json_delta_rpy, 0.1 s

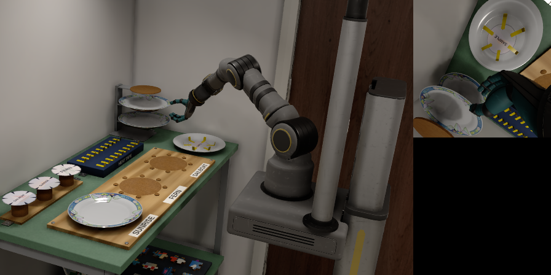R 589 -404 133, 97 -20 -14, -14 3 -99, 31, tips 12 18 105, 18 61 105, 3 61 105. Base. Camera -153 1400 731, 30 -89 -34, -94 -34 8

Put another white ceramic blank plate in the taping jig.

{"arm": {"position": {"x": 0.3, "y": -0.2, "z": 0.2}}}
